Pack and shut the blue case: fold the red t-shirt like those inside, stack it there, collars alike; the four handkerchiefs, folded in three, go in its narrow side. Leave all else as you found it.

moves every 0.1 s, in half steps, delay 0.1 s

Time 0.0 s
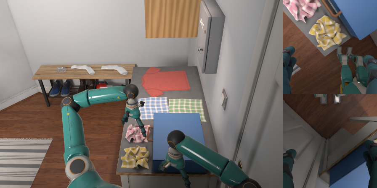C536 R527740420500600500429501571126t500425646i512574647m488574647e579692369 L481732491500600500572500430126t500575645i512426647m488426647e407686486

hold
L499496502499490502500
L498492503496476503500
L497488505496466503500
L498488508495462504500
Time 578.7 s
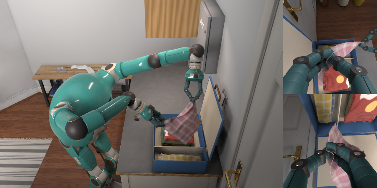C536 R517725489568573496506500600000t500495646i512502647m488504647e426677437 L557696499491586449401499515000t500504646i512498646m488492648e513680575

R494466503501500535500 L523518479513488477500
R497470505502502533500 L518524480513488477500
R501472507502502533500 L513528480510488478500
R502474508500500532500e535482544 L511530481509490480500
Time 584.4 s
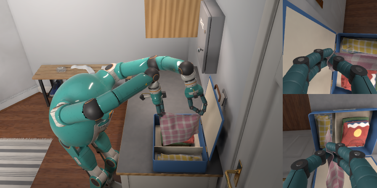C536 R515711492517599499506500600000t500495646i512501647m488504647e442670457 L565709490532589467406533500000t500503646i512498646m488492648e513682571

hold
hold
hold
hold
hold
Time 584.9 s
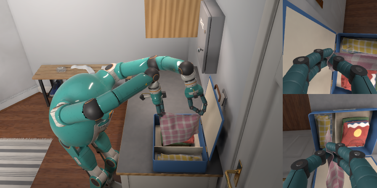C536 R515711492517599499506500600000t500495646i512501647m488504647e442670457 L565709489532589467406533500000t500503646i512498646m488492648e513682571

hold
hold
hold
hold
hold
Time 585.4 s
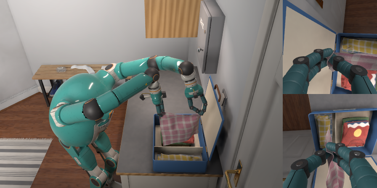C536 R515711492517599499506500600000t500495646i512501647m488504647e442670457 L565709489532589467406533500000t500503646i512498646m488492648e513682571

hold
hold
hold
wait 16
L500510500
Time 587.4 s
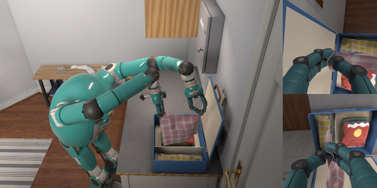C536 R515711492517599499506500600000t500495646i512501647m488504647e442670457 L565709489532589467406533500000t500503646i512498646m488492648e513682571

R497502501 L500522500
R496504500 L500528500
R496504500 L500528500e508506514
R496504500 L500526500
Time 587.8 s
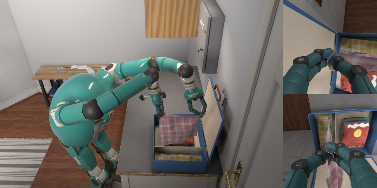C536 R514712492517598499506500600000t500495646i512501647m488504647e442670456 L565713489532589467406533500000t500503646i512498646m488492648e514683572

R496504500m500486493 L500524500
R497514501 L502528501
R497522501 L502528501
R498528499 L502530501
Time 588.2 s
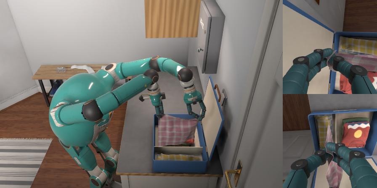C536 R514714493517598499506500600000t500495646i512501647m488504647e442671455 L564719489531589467406533500000t500504646i512498646m488492648e515685575

R498528499 L502530501501500498500
R499528502 L503528502
R499528502 L504528500
R499528502 L504528500
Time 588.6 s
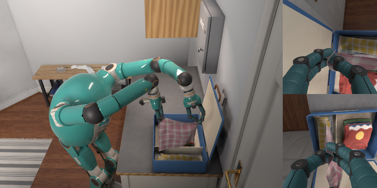C536 R514720493517598499506500600000t500495646i512501647m488504647e442673454 L564725489532589467406534500000t500504646i512498646m488492648e517688576

R498526499e498504495 L502528501
R498516499 L502518501
R497504501
L502502501
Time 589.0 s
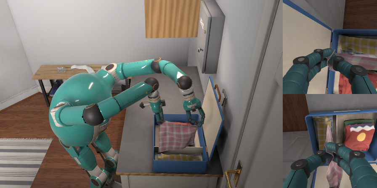C536 R514724492517598499506500600000t500495646i512501647m488504647e442674453 L564729489532589467406534500000t500504646i512498646m488492648e518690577

hold
hold
hold
hold
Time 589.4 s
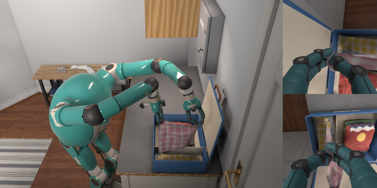C536 R514724493517598499506500600000t500495646i512501647m488504647e442674453 L564729489532589467406534500000t500504646i512498646m488492648e518690578

hold
hold
hold
hold
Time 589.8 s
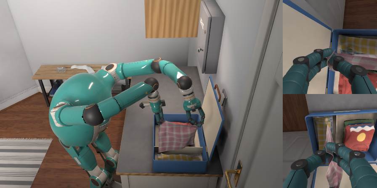C536 R514724493517598499506500600000t500495646i512501647m488504647e442674453 L564729489532589467406534500000t500504646i512498646m488492648e518690578

hold
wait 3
R497498501 L503496495496500500500
R499496502 L501492489488502500500
R498494503 L501492489487502499500
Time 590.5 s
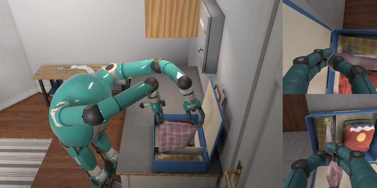C536 R514724493517598499506500600000t500495646i512501647m488504647e442674453 L564729489532589466406533500000t500504646i512498646m488492648e518690578

R497494505 L501492489487502499500
R496498503 L501496487487502499500
R496502503 L501502487486502501500
R497504501 L501504487487502499500
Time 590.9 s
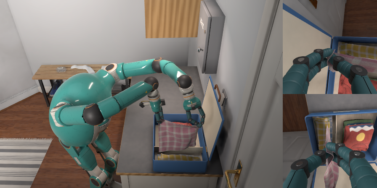C536 R514724493517598499506500600000t500495646i512501647m488504647e442674453 L564727486531585457406533498000t500504646i512498646m488492648e519691580

R498504503 L500502488487502499500
R498504503 L500504488487502499500
R498504503 L500504488488502500500
L502502492
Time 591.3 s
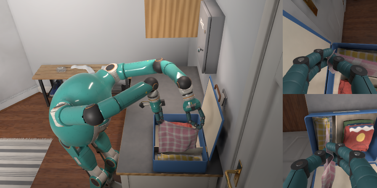C536 R514724493517598499506500600000t500495646i512501647m488504647e442674453 L563728483530581449406533497000t500504646i512498646m488493648e521693583

hold
R497500501 L503500499498500499500
hold
hold
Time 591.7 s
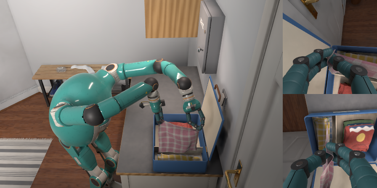C536 R514725493517598499506500600000t500495646i512501647m488504647e442675453 L563728482529579446405532496000t500504646i512498646m488493648e521694584

hold
L503500499
hold
hold
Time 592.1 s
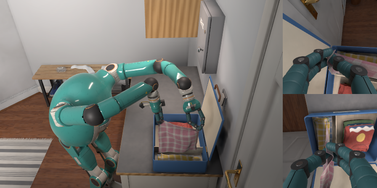C536 R514725493517598499506500600000t500495646i512501647m488504647e442675453 L563728482529579446405532496000t500504646i512498646m488493648e521694584

hold
hold
hold
hold
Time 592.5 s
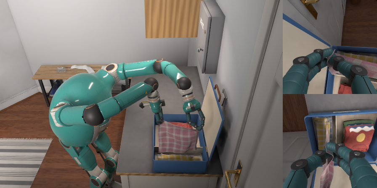C536 R514725493517598499506500600000t500495646i512501647m488504647e442675453 L563728482529579446405532496000t500504646i512498646m488493648e521694584

hold
hold
hold
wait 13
R497502501 L504504500505510491500
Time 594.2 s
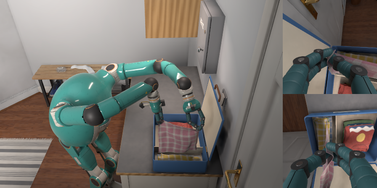C536 R514725493517598499506500600000t500495646i512501647m488504647e442675453 L563728482529579446405532496000t500504646i512498646m488493648e521694584

L503506502511522483500
R499504502 L503508502513528480500
R499504502 L504506500513528480500
R497504501 L504508500513528480500
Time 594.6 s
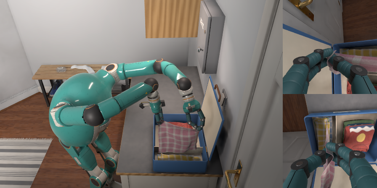C536 R514726493517598499506500600000t500495646i512501647m488504647e442675452 L563729482529580447410542514000t500504646i512498646m488493648e521694584

R497504501 L504506500513528480500
R496504503 L505508503515528481500
R496504503 L505508503515528481500
R497504501 L506508501513528480500
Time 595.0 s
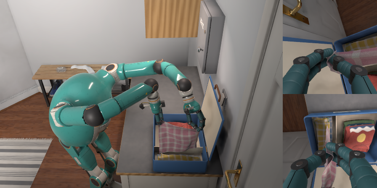C536 R514726493517598499506500600000t500495646i512501647m488504647e442675452 L563731483529581449422551536000t500504646i512498646m488493648e521695583

R497504501 L506508501512528482500
L508508502514528483500
R496502503 L508506502512526482500
R496502503 L506504501508516486500
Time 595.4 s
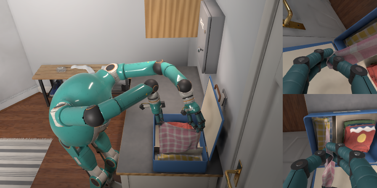C536 R514727493518598499506500600000t500495646i512501647m488504647e442676452 L563732483529582451438555556000t500504646i512498646m488493648e521695582

hold
hold
L506500501
hold
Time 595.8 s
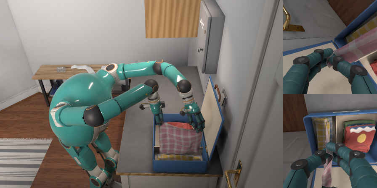C536 R514727493518598499506500600000t500495646i512501647m488504648e443676452 L563733483530582452443556560000t500504646i512498646m488493648e521695582

hold
hold
hold
hold
hold
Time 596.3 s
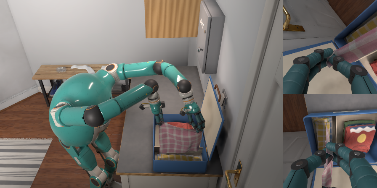C536 R514727493518598499506500600000t500495646i512501647m488504648e443676452 L563733483530582452443556560000t500504646i512498646m488493648e521695582

hold
hold
hold
hold
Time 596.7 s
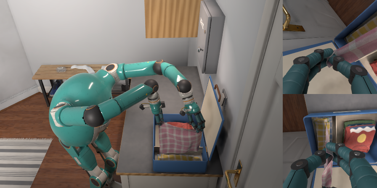C536 R514727493518598499506500600000t500495646i512501647m488504648e443676452 L563733483530582452443556560000t500504646i512498646m488493648e521695582

hold
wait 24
R495498504 L504504505
R495498509 L503506506
R494498510 L502508508
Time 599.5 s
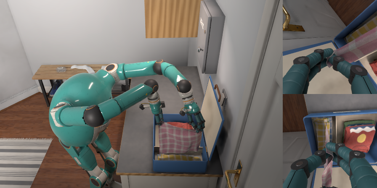C536 R514727494518598499506500600000t500495646i512501647m488504648e443676452 L563733483530582452443556560000t500504646i512498646m488493648e521695582

R494500510 L501508507
R495504504 L503510504
R496508500 L504512497
R496510495 L506514494
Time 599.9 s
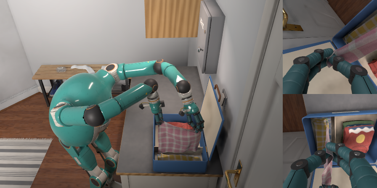C536 R513728495518598499506500600000t500495646i512501647m488504648e443676452 L562735484530582451443556560000t500504646i512498646m488493648e521696584

R496510495 L504514493
R496512495 L504514493
R497512494 L504514493
R497510489 L506512490
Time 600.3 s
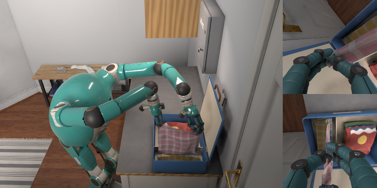C536 R513730494517598499506500600000t500495646i512501647m488504648e443677451 L562737483530582452443556560000t500504646i512498646m488493648e522697583

R497508485 L506510485
R496508482 L504510481
R495508481 L504510481
R495508481 L504508481
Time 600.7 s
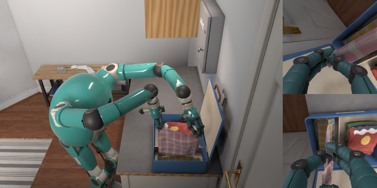C536 R513732490517598499506500600000t500495646i512501647m488504648e442678449 L562739480530582452443556560000t500504646i512498646m488492648e521698580

R495506484e489496491 L505508482
R496504491 L504506489
L505502496
hold
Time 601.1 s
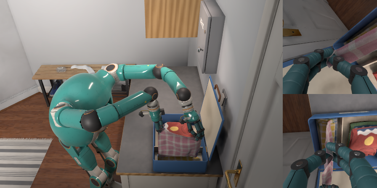C536 R513734487517598499506500600000t500495646i512501647m488504648e440678447 L562741477530582452443556560000t500504646i512498646m488493648e520699576

hold
hold
hold
hold
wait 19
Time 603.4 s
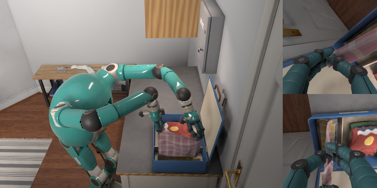C536 R513734487517598499506500600000t500495646i512501647m488504648e440678447 L562741477530582452443556560000t500504646i512498646m488492648e520699576

hold
hold
hold
hold
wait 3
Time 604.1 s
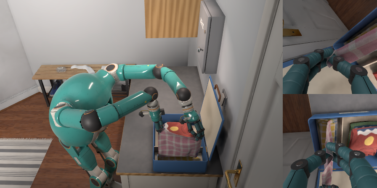C536 R513734487517598499506500600000t500495646i512501647m488504648e440678447 L562741477530582452443556560000t500504646i512498646m488492648e520699576

hold
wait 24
R497502494 L506504494
R497506485 L505508487
R496508479 L505510482
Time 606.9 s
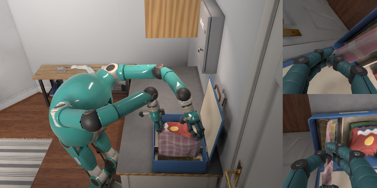C536 R513734486517598499506500600000t500495646i512501647m488504648e440679447 L562741476530582451443556560000t500504646i512498646m488492648e520699575

R496508479 L506510481
R495508481 L504510481
R496508482 L505510482
R496510482 L507512483
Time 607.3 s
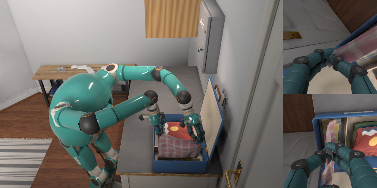C536 R513736482517598499506500600000t500495646i512501647m488504648e438680445 L562743472530582452443556560000t500504646i512498646m488492648e519701571

R496514482 L507514483
R496516482 L506516485
R498516483 L506516485
R498516483 L506518485
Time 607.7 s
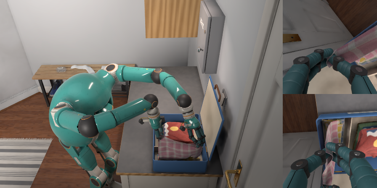C536 R513739478517598499506500600000t500495646i512501647m488504648e437682443 L562745469530582452443556560000t500504646i512498646m488492648e517702567

R498516483 L508518486
R497516485 L507516488500498500500
R497518489 L508516490499496502500
R498518492 L507518492
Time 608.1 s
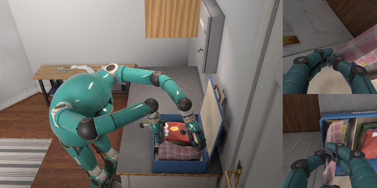C536 R513742474517598499506500600000t500495646i512501647m488504648e437684441 L562749466529583452442556560000t500503646i512498646m488492648e515704563

R498516492 L506518494497496501500
R499516490 L507518495497494501500
R498516492 L507516495
R497512494 L506510497
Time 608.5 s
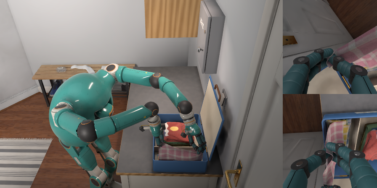C536 R513746473517598499506500600000t500495646i512501647m488504648e436686440 L562752464529582451439555557000t500503646i512498646m488492648e515706561

R497504498 L505504498
hold
hold
hold
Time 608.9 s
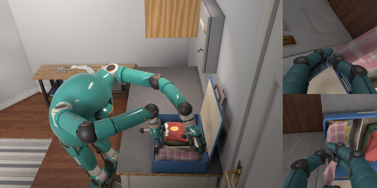C536 R513747472517598499506500600000t500495646i512501647m488504648e436687439 L562754464529582451439555557000t500503646i512498646m488492648e514707560

hold
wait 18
R498506503 L506506506502494501500
R499514506 L507514508501492503500
R498518508e502500501 L506518510501490503500
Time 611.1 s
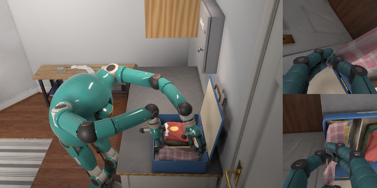C536 R513748472517598499506500600000t500495646i512501647m488504648e436687439 L562754464530583453437554556000t500503646i512498646m488492648e514707560

R498518508e504498505 L506518510503490504500
R500514512 L507514513503490504500
R500512516503500499500 L506512517501492503500
R500518516504500500500 L506520522503492504500
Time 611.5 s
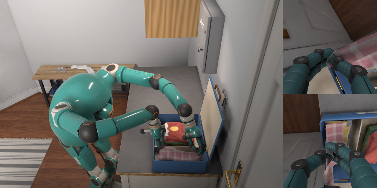C536 R513751474518598499506500600000t500495646i512501647m488504648e437687440 L563757466530584455432552552000t500503646i512498646m488493648e515708561

R500516516 L507516520503490504500
R500516516503500499500 L505514519503490502500
R499516518504500500500 L505514519502490501500
R499514518 L506512517501492503500
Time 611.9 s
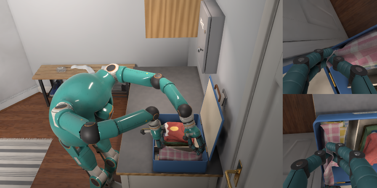C536 R514755477518598502506497600000t500495646i512501647m488504647e439689440 L563761471531586459428549549000t500503646i512498646m488493648e516709564

R500512516 L506512517501492503500
R500514516502500501500 L505512516501492503500
R500514516504500500500 L505514516502492501500
R500514516 L505514516503492502500
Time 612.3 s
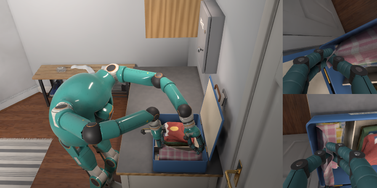C536 R514757481518598503506495600000t500495646i512501647m488504647e440691441 L564764474531587461424547545000t500503646i512498646m488493648e518709566

R499514513 L505514516503494504500
R499514513502500501500 L506512515501494503500
R501512514 L506512515502492501500
R500506509502500501500 L504506509
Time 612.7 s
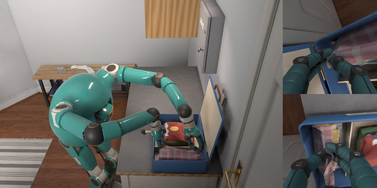C536 R515760484518598505506494600000t500495646i512501647m488504647e442692442 L564766477531588463421545542000t500503646i512498646m488493648e519710568

R498502503
L502500501
hold
hold
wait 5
